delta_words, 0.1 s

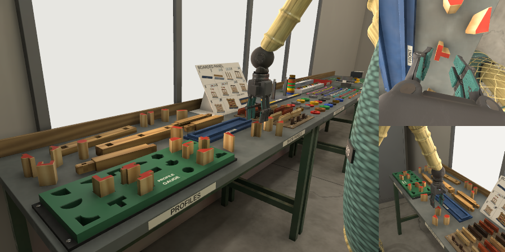R 280 270 1022, 0 100 0, 69 0 -72, 50. Base. Camera 354, 0 29 96, 100 -1 0

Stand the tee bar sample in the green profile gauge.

R left 1 down 22 away 1 tipaway 0 B500500500
